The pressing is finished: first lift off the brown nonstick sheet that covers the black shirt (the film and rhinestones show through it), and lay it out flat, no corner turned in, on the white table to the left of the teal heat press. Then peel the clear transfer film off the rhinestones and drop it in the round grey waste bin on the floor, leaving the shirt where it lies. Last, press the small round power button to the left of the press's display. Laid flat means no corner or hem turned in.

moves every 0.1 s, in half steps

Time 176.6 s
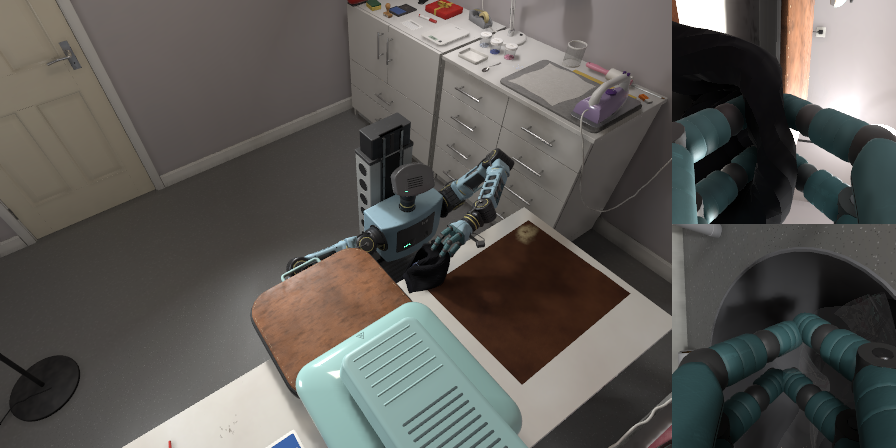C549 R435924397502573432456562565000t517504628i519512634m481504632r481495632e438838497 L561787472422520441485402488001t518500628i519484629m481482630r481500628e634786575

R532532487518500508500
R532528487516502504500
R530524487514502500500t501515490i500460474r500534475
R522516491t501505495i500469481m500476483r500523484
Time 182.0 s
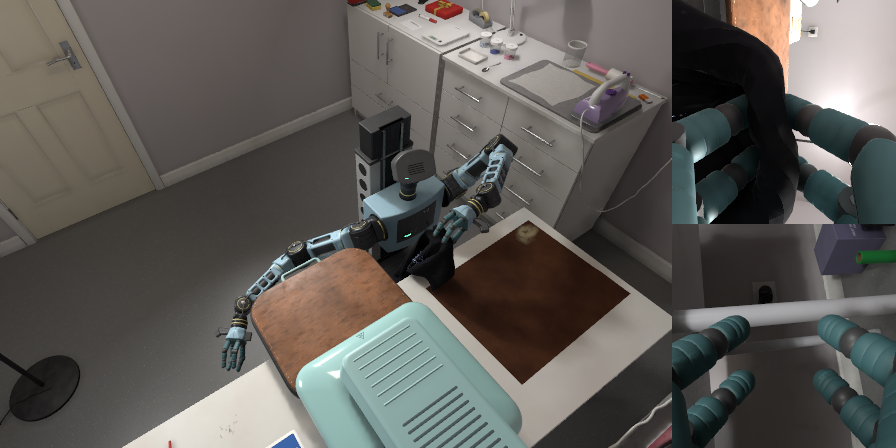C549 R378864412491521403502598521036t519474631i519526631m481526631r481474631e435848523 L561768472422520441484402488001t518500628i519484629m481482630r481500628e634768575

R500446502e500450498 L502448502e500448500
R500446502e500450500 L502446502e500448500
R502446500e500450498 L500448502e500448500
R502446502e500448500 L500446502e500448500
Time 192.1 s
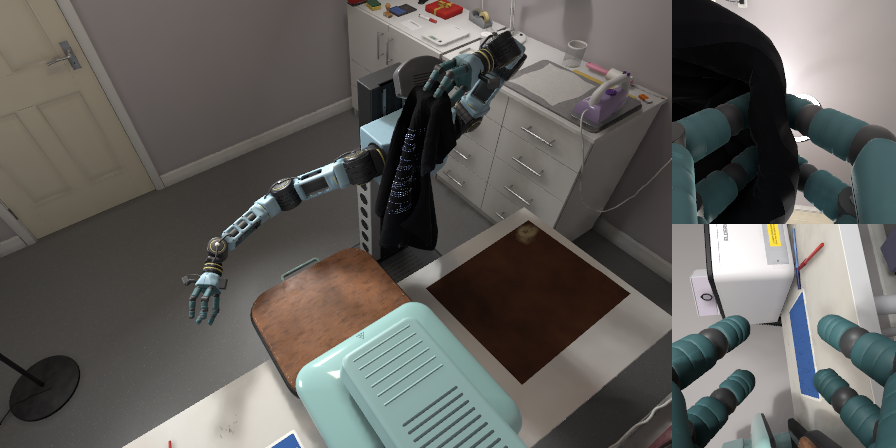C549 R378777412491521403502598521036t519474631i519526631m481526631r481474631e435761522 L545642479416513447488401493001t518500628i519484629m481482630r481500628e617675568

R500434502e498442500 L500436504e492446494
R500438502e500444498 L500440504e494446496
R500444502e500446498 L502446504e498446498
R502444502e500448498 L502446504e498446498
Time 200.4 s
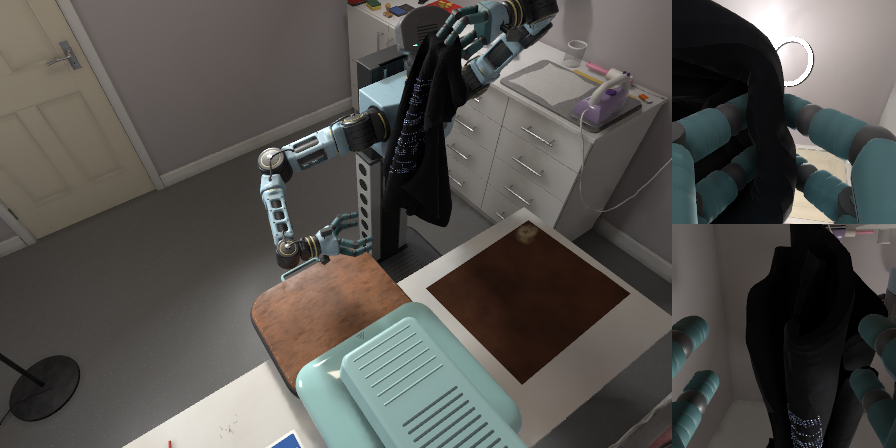C549 R499738454592509539461500592083t519450631i519550631m481550631r481450631e435717507 L550613483405514471487401496001t518500628i519484629m481482630r481500628e625646560

R501510528500490498500 L516514514500524500500
R501510528500488498500 L516514514500524500500
R501510528500488498500 L516516514500524500500
R501510528500488500500 L516516514500522500500
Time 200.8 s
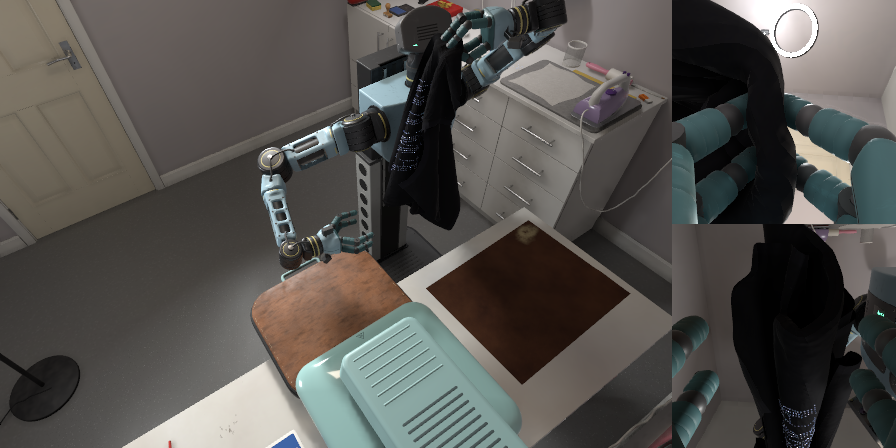C549 R499740459589508546454500589083t519450631i519550631m481550631r481450631e435717507 L552616485402514486486401498001t518500628i519484629m481482630r481500628e626649556

R501510528500490500500 L514516514500522500500
R501510528500490500500e498486498 L514516514500524500500
R501510528500490500500e498484496 L514514514500524500500
R501508526500490498500e500484490 L514514512500522500500
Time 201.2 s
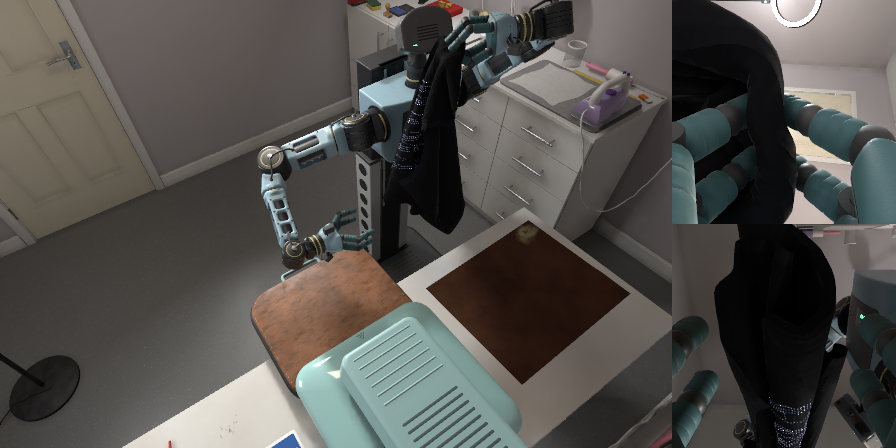C549 R499742463586508550450500586083t519450631i519550631m481550631r481450631e435715507 L554619487401514497486401500001t518500628i519484629m481482630r481500628e626652551

R502506520500492498500 L510510510500516500500
hold
hold
hold
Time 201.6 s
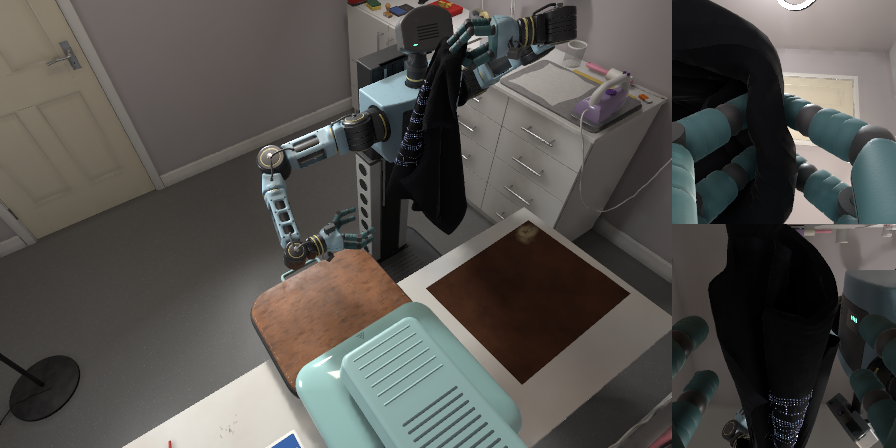C549 R499743465584507553447500585083t519450631i519549631m481550631r481450631e435714507 L556620488401514504486401501001t518500628i519484629m481482630r481500628e625653549

hold
hold
hold
hold
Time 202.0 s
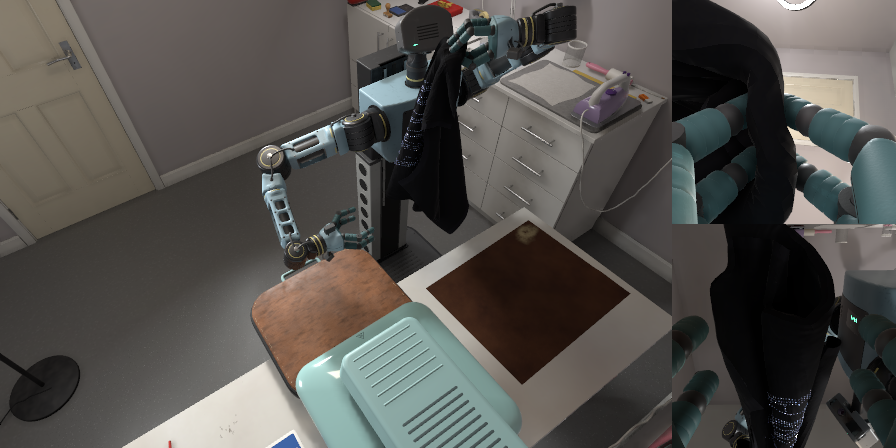C549 R499743465584507553447500585083t519450631i519550631m481550631r481450631e435714507 L556620488401514504486401501001t518500628i519484629m481482630r481500628e625653549

hold
hold
hold
hold
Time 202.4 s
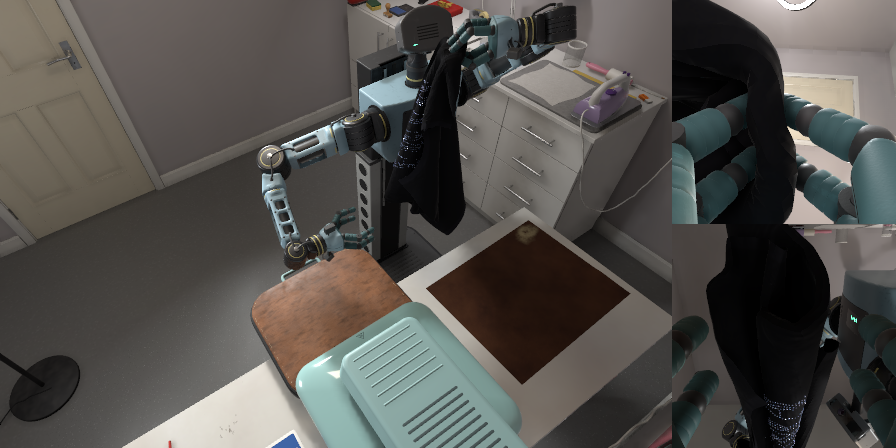C549 R499743465584507553447500585083t519450631i519549631m481550631r481450631e435714507 L556620488401514504486401501001t518500628i519484629m481482630r481500628e625653549

hold
hold
hold
hold
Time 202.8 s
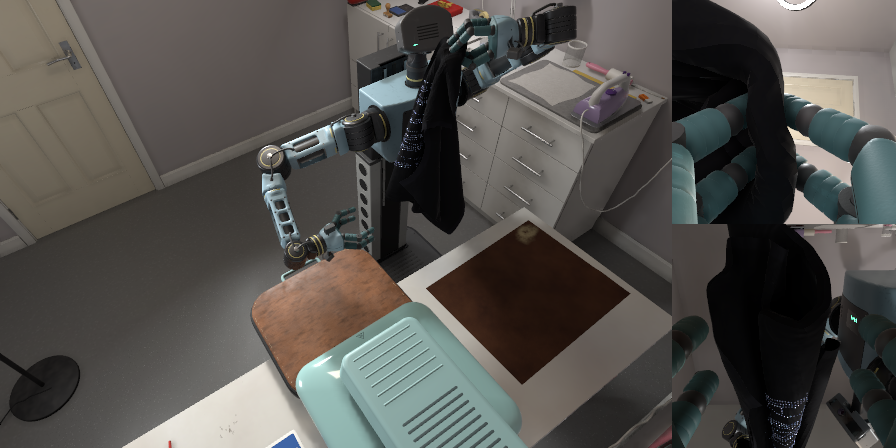C549 R499743465584507553447500585083t519450631i519549631m481550631r481450631e435714507 L556620488401514504486401501001t518500628i519484629m481482630r481500628e625653549

hold
hold
hold
hold
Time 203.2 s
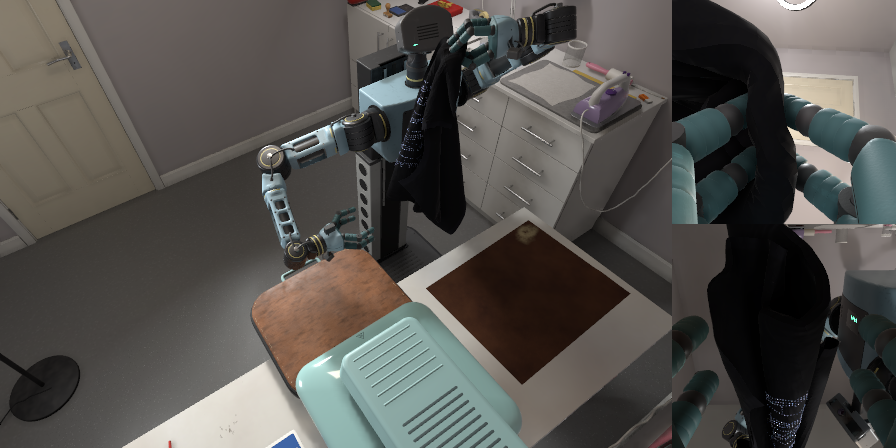C549 R499743465584507553447500585083t519450631i519549631m481550631r481450631e435714507 L556620488401514504486401501001t518500628i519484629m481482630r481500628e625653549

hold
hold
hold
hold
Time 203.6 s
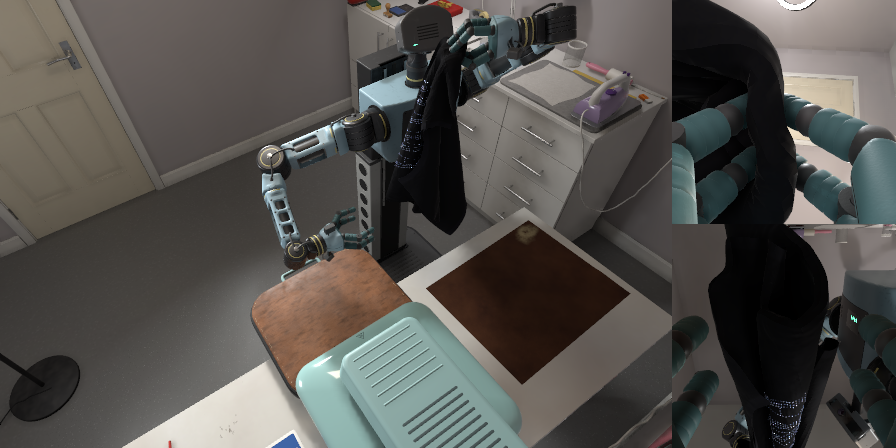C549 R499743465584507553447500585083t519450631i519549631m481550631r481450631e435714507 L556620488401514504486401501001t518500628i519484629m481482630r481500628e625653549

hold
hold
hold
hold
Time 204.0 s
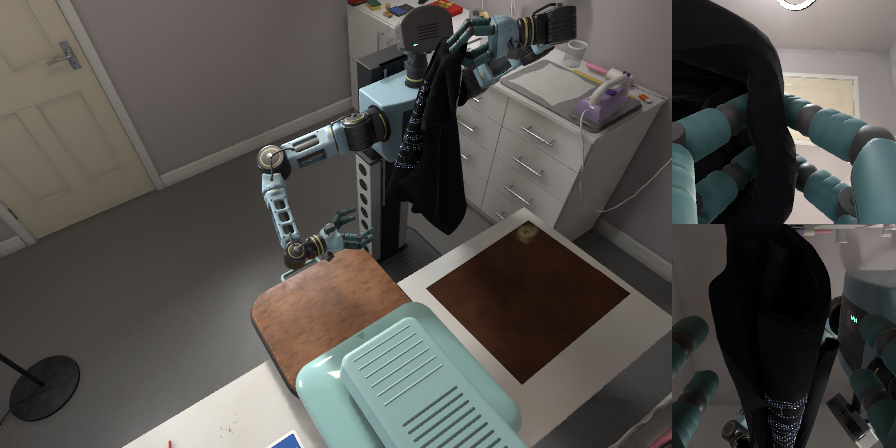C549 R499743465584507553447500585083t519450631i519549631m481550631r481450631e435714507 L556620488401514504486401501001t518500628i519484629m481482630r481500628e625653549

hold
hold
hold
hold
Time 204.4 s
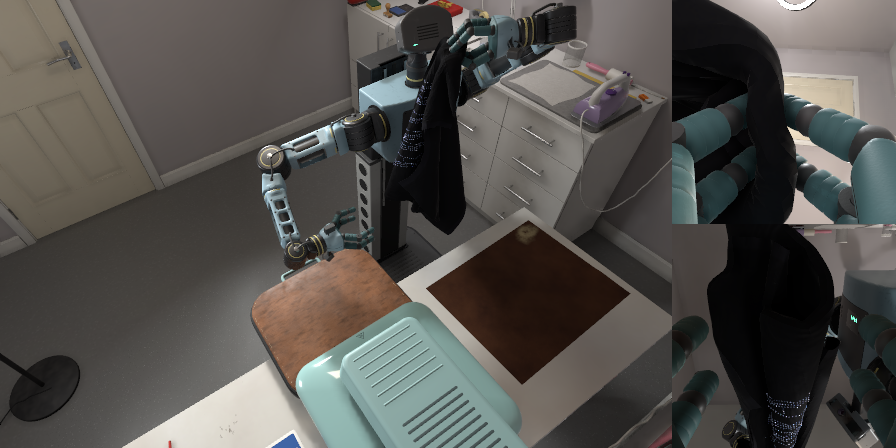C549 R499743465584507553447500585083t519450631i519549631m481550631r481450631e435714507 L556620488401514504486401501001t518500628i519484629m481482630r481500628e625653549

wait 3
R514484516502500496500t500494500i500507500m500507500r500493500
R525472531504500492500t500489500i500512500m500512500r500488500
R535462545506500490500t500490500
R541458549508500488500
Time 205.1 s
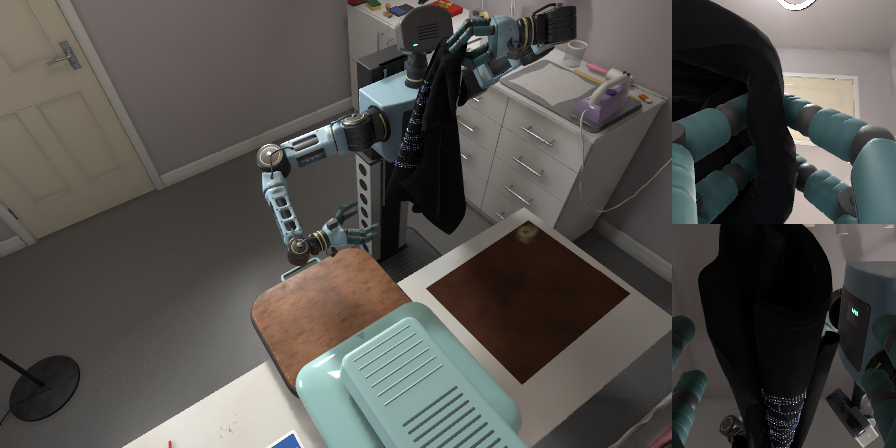C549 R502739469585503553447500585102t519441631i519559631m481559632r481441631e434715510 L556620488401514504486401500001t518500628i519484629m481482630r481500628e625653549

R545458551508500488500i500502500
R547460549506500488500
R549464549506500490500e497508526
R553470549e497510526
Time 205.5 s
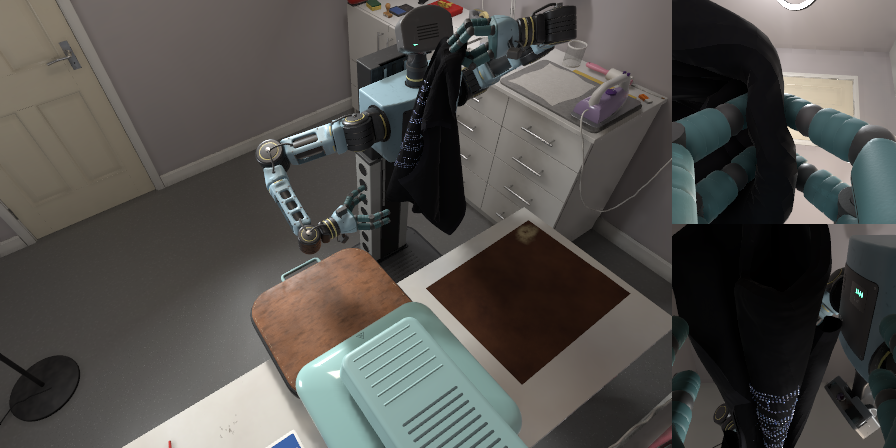C549 R509733476585496553447500585106t519439631i519561631m481562631r481438631e433715515 L556620488401514504486401501001t518500628i519484629m481482630r481500628e625654549

R557474549504500494500
R559480547504500494500
R561484545
R563488543502500496500
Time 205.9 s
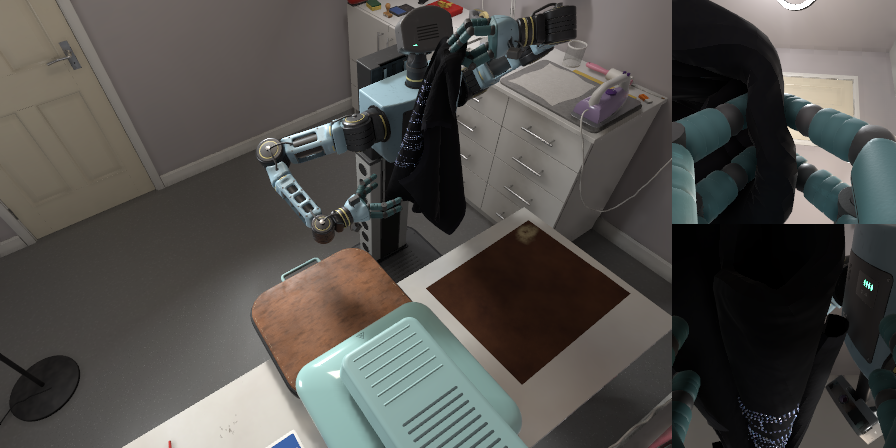C549 R518729484584492553447500585106t519439631i519561631m481562631r481438631e433716518 L556620488401514504486401501001t518500628i519484629m481482630r481500628e624654548

R559492541e502502494
R553494535e502504492
R535496525
R518498514500500500500
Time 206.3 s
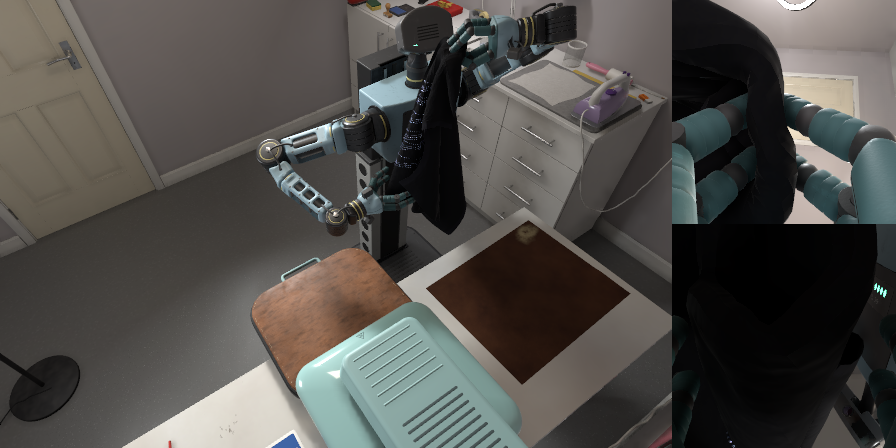C549 R529728490584490553446500584106t519439631i519561631m481562631r481438631e433716517 L556620488401514504486401501001t518500628i519484629m481482630r481500628e624654548

hold
R502500504
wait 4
R502500504
hold
hold
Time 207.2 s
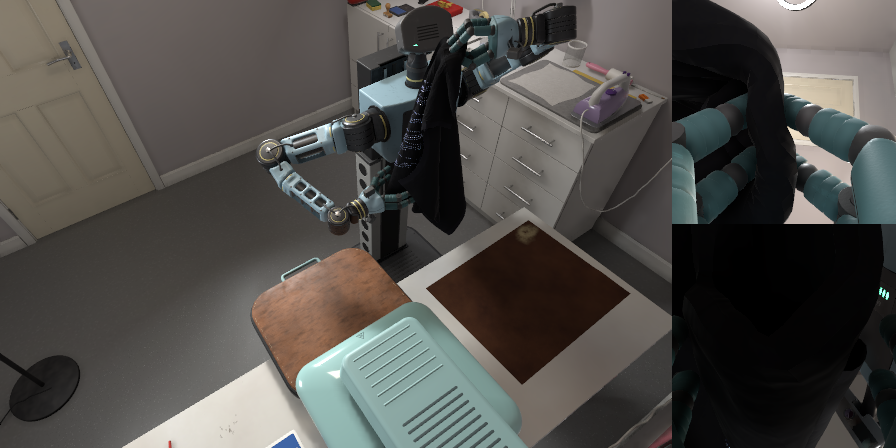C549 R530728491584490553446500584106t519439631i519561631m481562631r481438631e433716517 L556620488401514504486401501001t518500628i519484629m481482630r481500628e625654548

hold
R504498502t500505500i500495500m500496500r500505500
R506498500
R508498500m500496500
R508500502t500504500i500496500m500496500r500504500
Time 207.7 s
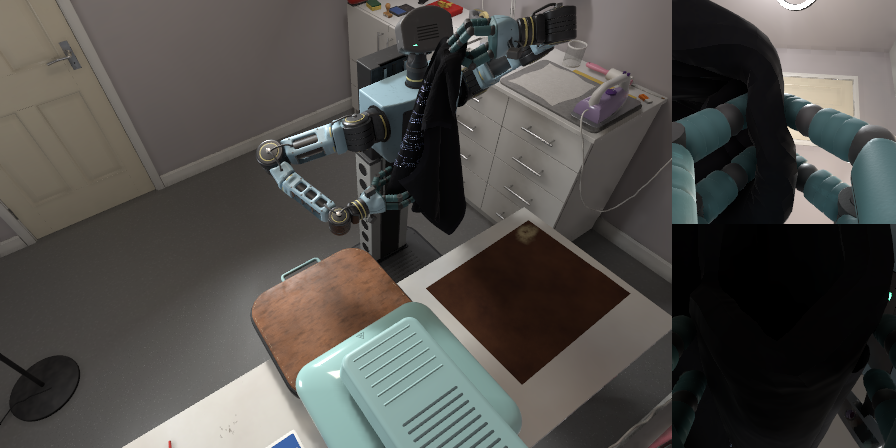C549 R530728490584490553446500584096t519444631i519556631m481558631r481443631e433716516 L556620488401514504486401501001t518500628i519484629m481482630r481500628e624654548

Rt500504500i500496500m500496500r500504500
Rt500504500i500496500m500496500r500504500
Rt500504500i500496500m500496500r500504500
Rt500504500i500496500m500496500r500504500
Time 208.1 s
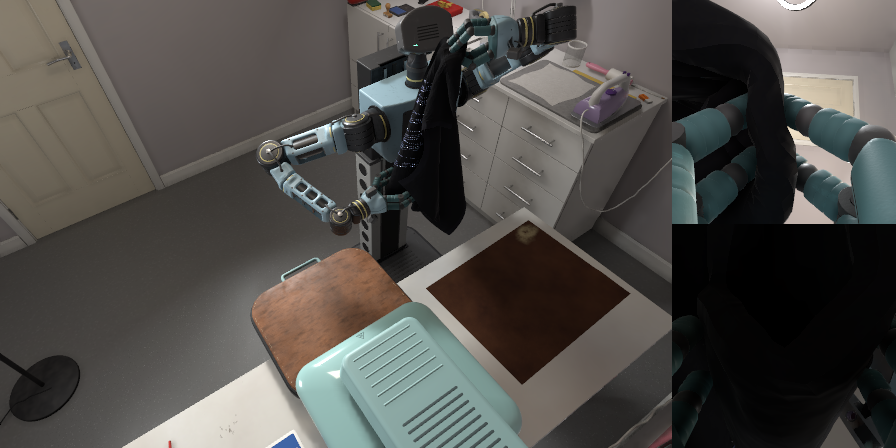C549 R531728490584490553446500584088t519448631i519552631m481553632r481447631e433716515 L556620488401514504486401501001t518500628i519484629m481482630r481500628e624654548

Rt500504500i500496500r500504500
Rt500504500i500496500m500496500r500504500
Rt500504500i500496500r500504500
Rt500504500i500495500m500496500r500504500
Rt500505500m500496500r500505500
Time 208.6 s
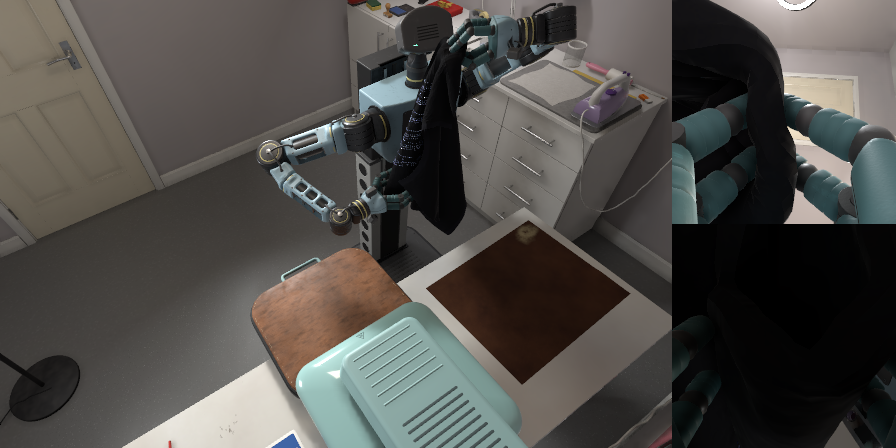C549 R531728490584490553446500584076t519454631i519547631m481549631r481452631e433716515 L556620488401514504486401501001t518500628i519484629m481482630r481500628e624654548

Rt500505500i500495500m500496500r500505500
Rt500505500i500495500m500496500r500505500
Rt500505500i500495500m500496500r500505500
Rt500505500i500495500m500496500r500505500
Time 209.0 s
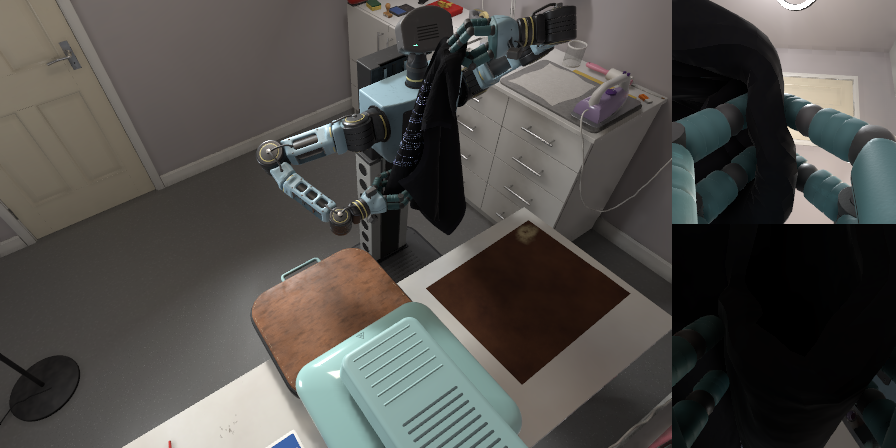C549 R531728490584490553446500584065t519460631i519542631m481544631r481458631e433716515 L556620488401514504486401501001t518500628i519484629m481482630r481500628e624654548

Rt500505500i500495500m500496500r500505500
Rt500505500i500495500m500496500r500505500
Rt500505500i500495500m500496500r500505500
Rt500505500i500495500m500496500r500505500
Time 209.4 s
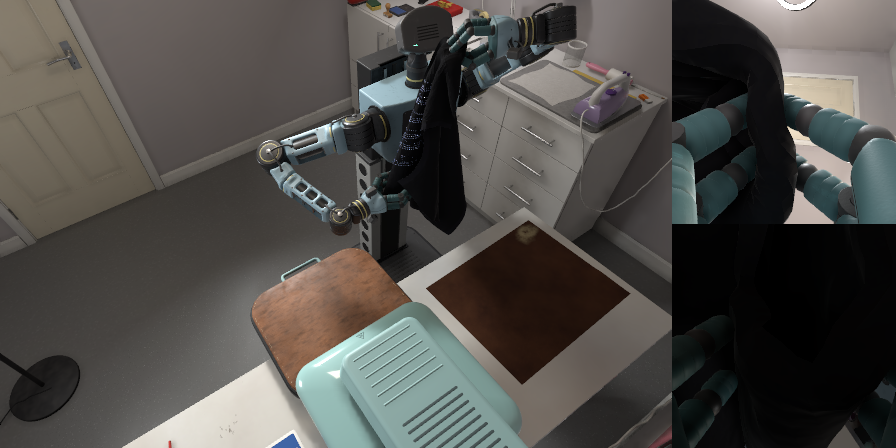C549 R531728490584490553446500584054t519466631i519536631m481540631r481463631e433716515 L556620488401514504486401501001t518500628i519484629m481482630r481500628e624654548

Rt500505500i500495500m500496500r500505500
Rt500505500i500495500m500495500r500505500
Rt500505500i500495500m500495500r500505500
Rt500505500i500495500m500495500r500505500
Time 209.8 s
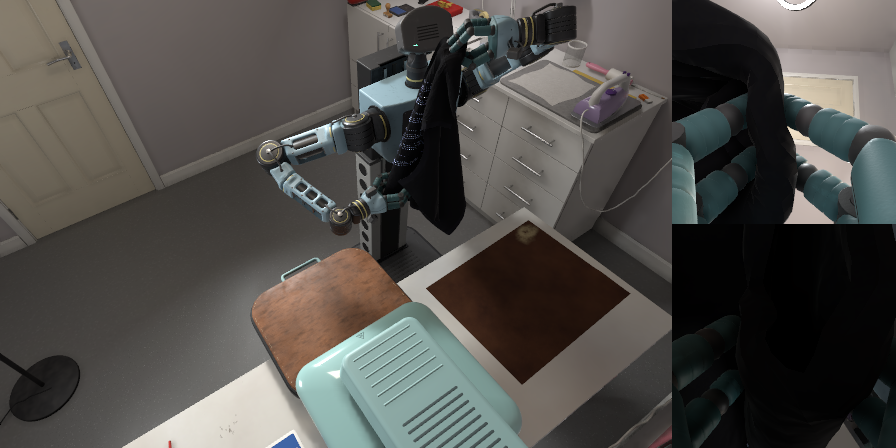C549 R531728490584490553446500584042t519472631i519531631m481535631r481469631e433716515 L556620488401514504486401501001t518500628i519484629m481482630r481500628e624654548

Rt500506500i500495500m500495500r500505500
Rt500506500i500495500m500495500r500505500
Rt500506500i500494500m500495500r500505500
Rt500506500i500494500m500494500r500506500
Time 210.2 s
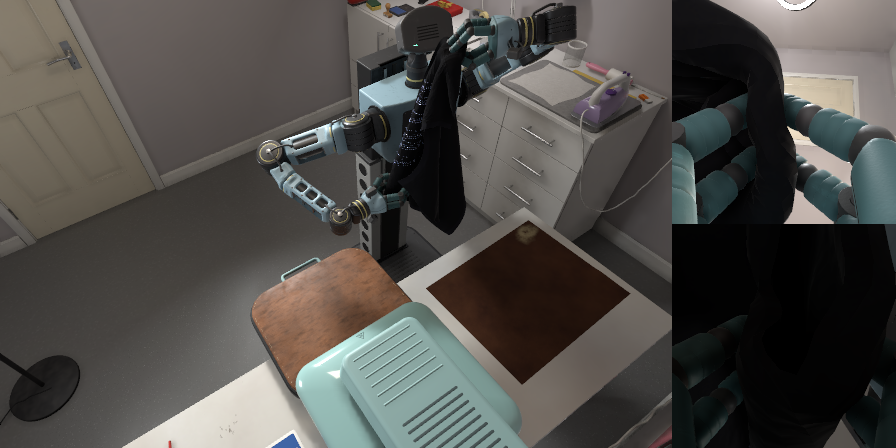C549 R531728490584490553446500584030t519479631i519525631m481530632r481474631e433716515 L556620488401514504486401501001t518500628i519484629m481482630r481500628e624654548

Rt500506500i500494500m500494500r500506500
Rt500506500i500494500m500494500r500506500
Rt500506500i500494500m500494500r500506500
Rt500506500i500494500m500494500r500506500
